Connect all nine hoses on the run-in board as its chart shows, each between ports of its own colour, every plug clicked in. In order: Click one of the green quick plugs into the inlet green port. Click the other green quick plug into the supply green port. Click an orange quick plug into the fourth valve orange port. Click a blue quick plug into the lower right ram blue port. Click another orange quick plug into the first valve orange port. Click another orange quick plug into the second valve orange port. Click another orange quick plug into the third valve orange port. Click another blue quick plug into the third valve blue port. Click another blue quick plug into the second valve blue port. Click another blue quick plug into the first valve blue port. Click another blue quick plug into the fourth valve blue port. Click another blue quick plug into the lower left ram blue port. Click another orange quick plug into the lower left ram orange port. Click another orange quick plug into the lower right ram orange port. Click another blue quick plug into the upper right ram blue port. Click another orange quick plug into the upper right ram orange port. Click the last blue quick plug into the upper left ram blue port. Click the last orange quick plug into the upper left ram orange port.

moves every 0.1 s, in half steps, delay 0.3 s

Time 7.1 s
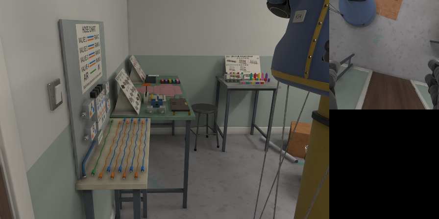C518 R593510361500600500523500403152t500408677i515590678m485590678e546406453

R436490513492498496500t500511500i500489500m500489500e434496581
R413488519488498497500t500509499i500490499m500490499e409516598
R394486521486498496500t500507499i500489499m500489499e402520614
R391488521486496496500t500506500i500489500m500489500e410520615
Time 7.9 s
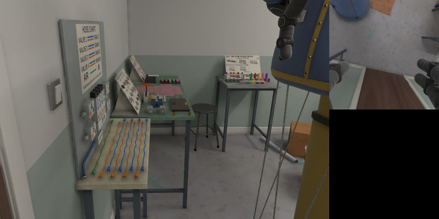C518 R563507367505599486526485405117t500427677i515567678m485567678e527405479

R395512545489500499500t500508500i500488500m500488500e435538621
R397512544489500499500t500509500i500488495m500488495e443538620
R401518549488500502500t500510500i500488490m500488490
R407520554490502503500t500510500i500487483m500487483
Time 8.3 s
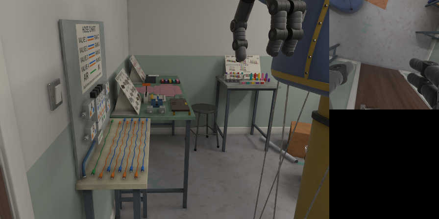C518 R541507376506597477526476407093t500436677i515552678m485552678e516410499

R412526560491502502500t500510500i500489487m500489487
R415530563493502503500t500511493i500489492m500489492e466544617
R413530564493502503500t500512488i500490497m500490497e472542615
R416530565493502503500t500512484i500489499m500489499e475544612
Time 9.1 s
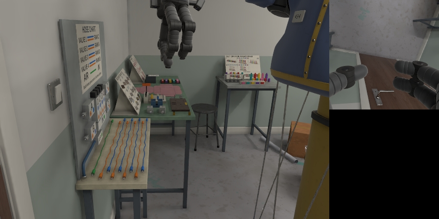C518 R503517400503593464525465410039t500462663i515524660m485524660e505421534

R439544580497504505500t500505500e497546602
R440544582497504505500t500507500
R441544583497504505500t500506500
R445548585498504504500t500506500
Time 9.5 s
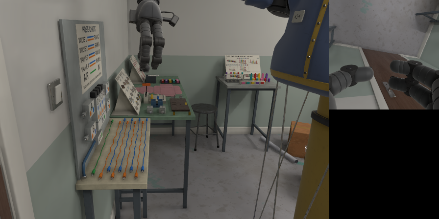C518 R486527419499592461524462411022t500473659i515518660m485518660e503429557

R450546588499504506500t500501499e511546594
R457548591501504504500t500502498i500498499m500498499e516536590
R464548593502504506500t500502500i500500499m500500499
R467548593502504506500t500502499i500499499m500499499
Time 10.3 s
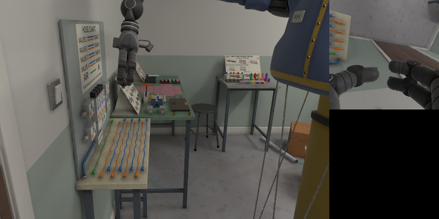C518 R465547458490591460522463410013t500481658i515516660m485516660e508442592

R485548599504504505500
R490546600507504505500
R493548600507504505500
R493548600507504505500e538532570
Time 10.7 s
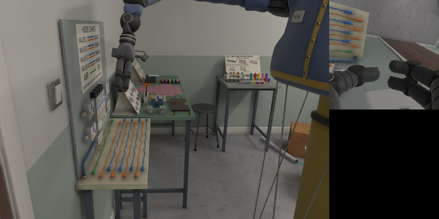C518 R460556477487591461521464409013t500482659i515517660m485517660e513446603

R494548602507506505500e538530564
R494546602507506505500e540532563
R502544601507504505500e543534563
R508542603508502504500e544532562
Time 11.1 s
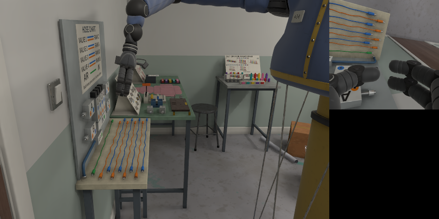C518 R457567501482592465519469407013t500482659i515517660m485517660e523452621

R514540604508502504500e544526555
R518540603508504504500
R518538603510504502500
R520538605510504502500
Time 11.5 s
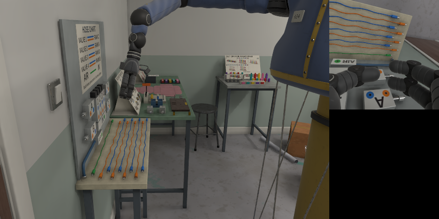C518 R457575521479593470518473405013t500482659i515517660m485517660e530455631

R518538603510504502500e548524547
R523536602510504502500e548520544
R527532601511502504500e549522542
R534530603512502503500e551518541
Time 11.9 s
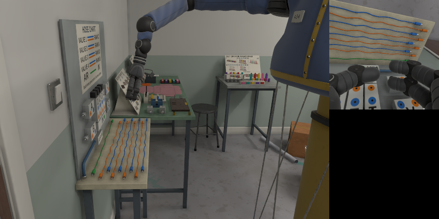C518 R460584544476594476516479404013t500482659i515517660m485517660e541459644

R540528601511502501500e552526540
R540524601511504501500e559532542
R543524604513504500500e558528538
R543524601513502500500e553518532
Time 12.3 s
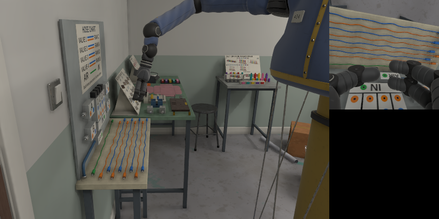C518 R466591566474595483515487402013t500482659i515517660m485517660e554462654

R541522593513502500500
R538520585511502501500
R528516564508502501500e537522517
R519510543506502501500
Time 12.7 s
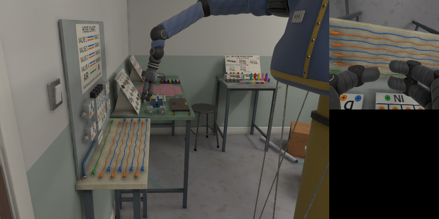C518 R475596591473596492513495401013t500482659i515517660m485517660e572467666

R512506521
hold
hold
hold
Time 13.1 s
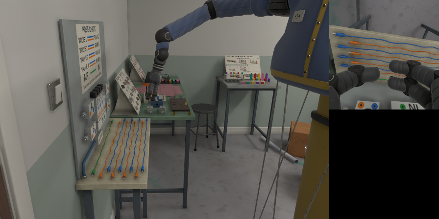C518 R479599602472596496512499401013t500482659i515517660m485517660e581470670

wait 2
R505498496
R506498495
R506498495
hold
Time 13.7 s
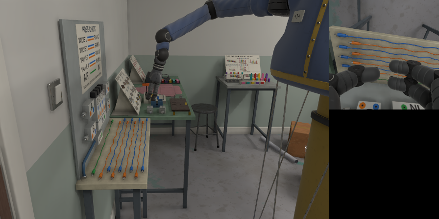C518 R479599602472596496512500401013t500482659i515517660m485517660e581470670

hold
R496506501502500499500
R485514507500502497500
R468528515501502494500
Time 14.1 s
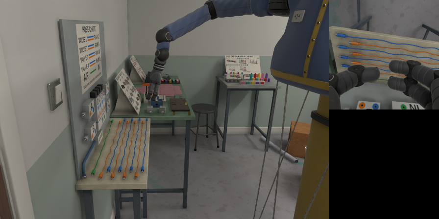C518 R479599602472596496512500401013t500482659i515517660m485517660e581470670

R453540525501504494500
R439552533502504493500
R429560539502504490500
R423564541501506489500e393516434
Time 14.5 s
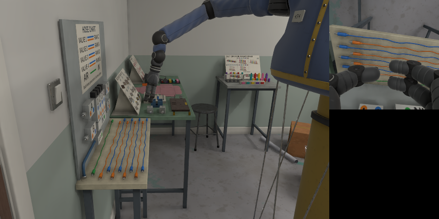C518 R474603604475597497511500401013t500482659i515517660m485517660e576470668

R420564541501506492500e390522427
R420564544501506492500
R421564545502506490500
R424564543502506490500
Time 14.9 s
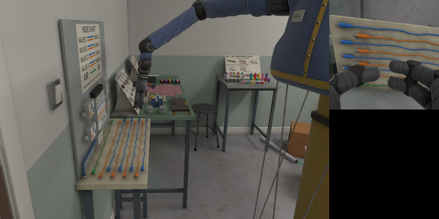C518 R456619614483599498507499400013t500482659i515517660m485517660e557472656

R424564540502506493500
R436556536502506493500
R448546528502504493500
R465530520
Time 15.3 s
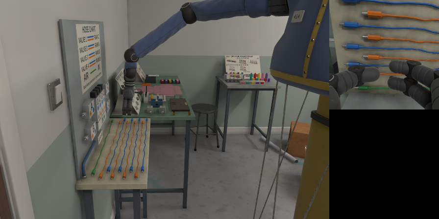C518 R441631622490600499504499400013t500482659i515517660m485517660e543477645

R482520512502502499500
R496508508
R501502502
hold
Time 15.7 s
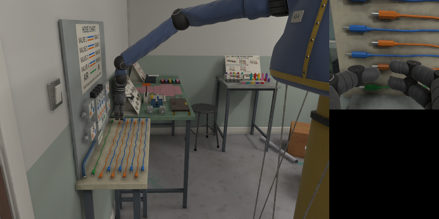C518 R431640628495600499502499400013t500482659i515517660m485517660e531486631

hold
hold
R504502502
R505504503
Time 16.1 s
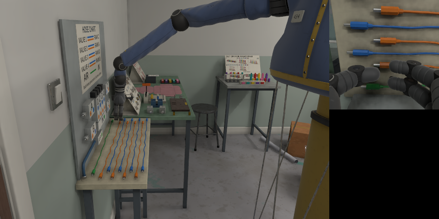C518 R430641629495600499501499400013t500482659i515517660m485517660e529487629

R505506506
R503506507
R505506509
R505506509
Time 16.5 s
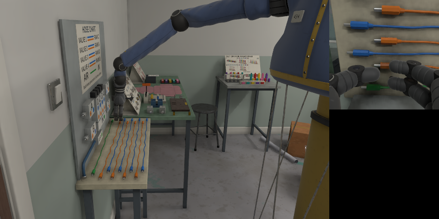C518 R430642629495600500501500400013t500482659i515517660m485517660e529488629

R505506509
R503508507
R505510506
R505510503
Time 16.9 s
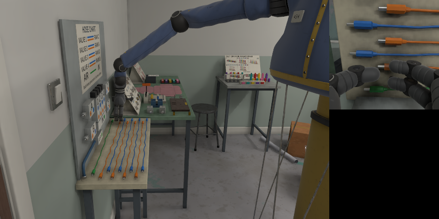C518 R429643631495600500501500400013t500482659i515517660m485517660e529489629

R506510501
R504510499
R506510498
R507510499
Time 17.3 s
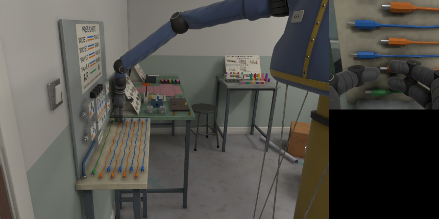C518 R429646632495600500501500400013t500482659i515517660m485517660e528491627

R506512501e468550441
R506512501
R506492498
hold
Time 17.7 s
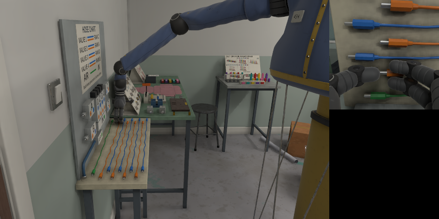C518 R429648632495600499501500400013t500482659i515517660m485517660e528492627

hold
hold
hold
hold
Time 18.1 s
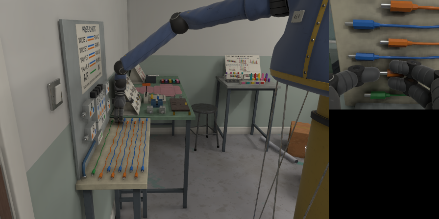C518 R429647632495600500501500400013t500482659i515517660m485517660e528491627

R505498493
R504500486
R505500478
R506500475
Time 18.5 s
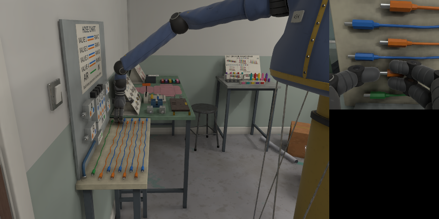C518 R429647632495600500501500400013t500482659i515517660m485517660e528491627

R507498477502500499500
R507500479m500500499
R506500488
hold
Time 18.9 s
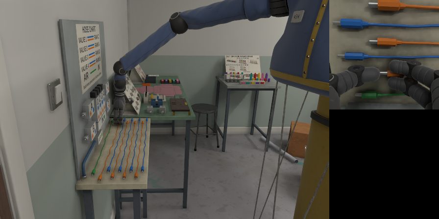C518 R430647627495600500501500400013t500482659i515517660m485517660e527491626

hold
hold
R506492501i500500499
R504486499
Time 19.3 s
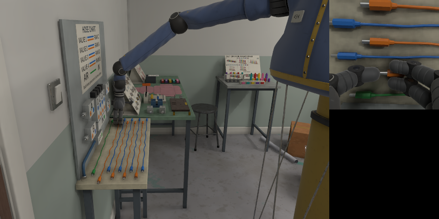C518 R430647625495600500501500400013t500482659i515517660m485517660e527491626

R504478499
R506474501m500500501
R501478504500498500500
R493488511499494506500
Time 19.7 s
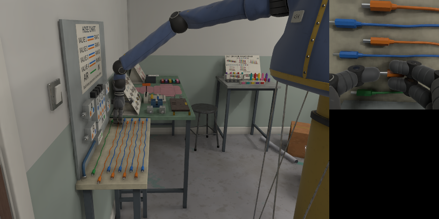C518 R430645625495600500501500400013t500482659i515517660m485517660e527489627

R480494523499486511500i500500501m500499500
R473494534498480517500
R469492538498478520500
R470492537498478520500
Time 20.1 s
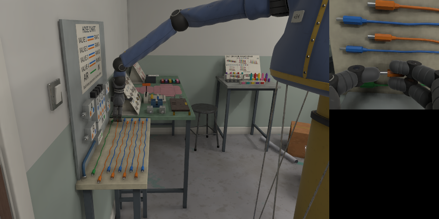C518 R428642627492600500505500400013t500482659i515517660m485517660e528488628

R477494526498482514500
R487496516499490511500
R495498507
R503498503500498503500
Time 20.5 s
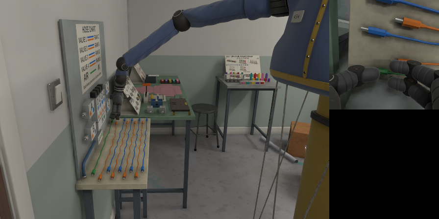C518 R420641635480598495522500402013t500482659i515517660m485517660e532488632

hold
hold
R504500499
R501502502
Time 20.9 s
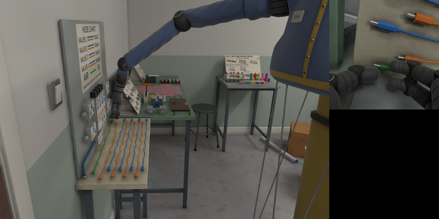C518 R419640636477597494524500403013t500482659i515517660m485517660e533488634

R499504506
R499506506
R499506506
R498504507
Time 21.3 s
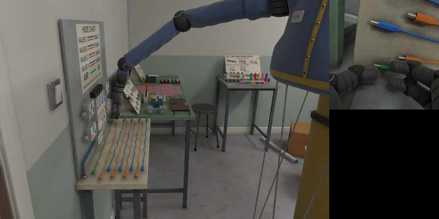C518 R418641636477597494524500403013t500482659i515517660m485517660e533488633

R498504507
R498506507
R498506507
R501506504
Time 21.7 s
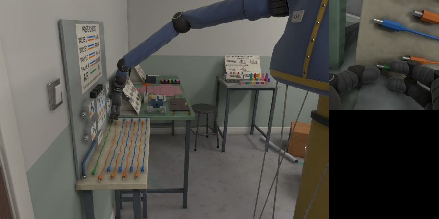C518 R417642637477597494524500403013t500482659i515517660m485517660e532490632

R503508503
R504510502
R506510501
R506510501500502500500
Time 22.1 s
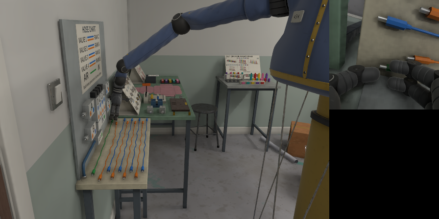C518 R416644638477597494524500403013t500482659i515517660m485517660e531492630

R506510501
R506510501
R507496499
R507494499
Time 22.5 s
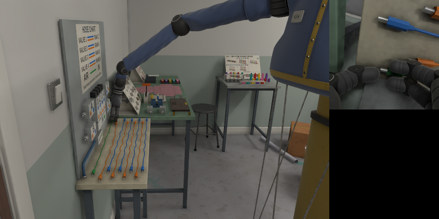C518 R416647639477597494524500403013t500482659i515517660m485517660e530494629

hold
hold
hold
hold
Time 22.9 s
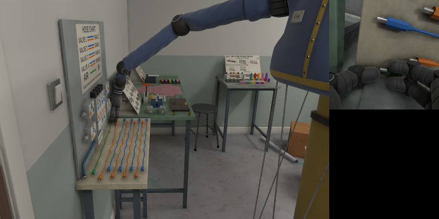C518 R416646638477597494524500403012t500482659i515517660m485517660e530494629

R511500501502504496500
R517504502502508490500
R521504501503510485500
R527502502505512483500
R532502498503512485500
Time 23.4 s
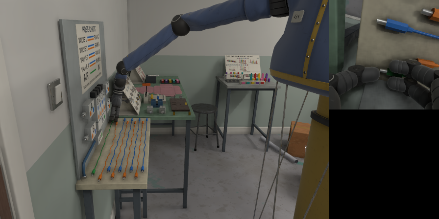C518 R417647639480598495521500402012t500482659i515517660m485517660e529494628

R537506496503512485500
R542508495500512484500
R542510492500512484500
R540510496500512490500
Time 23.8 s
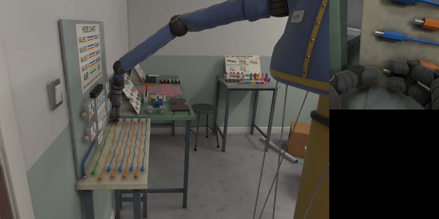C518 R422647641489599499512500401012t500482659i515517660m485517660e527495624

R539510494501512494500
R540508502499510496500
R537506501497510497500m500501500
R533506499499508498500
